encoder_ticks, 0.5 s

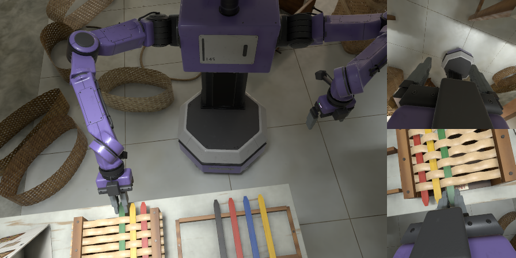R joints 124 49 51 84 -65 -56 37, 681 -309 854, 57 9 -82, 16 -99 0, 17. L joints 156 74 45 122 72 122 -161, 388 311 899, 0 0 -100, 30 -95 0, 94. Torso joints 548. Base. Camera 938 -30 1835, -47 -7 -88, -6 100 -5
3462,2601,2625,3005,1311,1411,2474,17,3821,2887,2563,3440,2862,3435,215,94,548,0,0,2048

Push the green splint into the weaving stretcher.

3450,2586,2629,2980,1318,1418,2464,0,3821,2887,2563,3440,2862,3435,215,94,548,0,0,2048
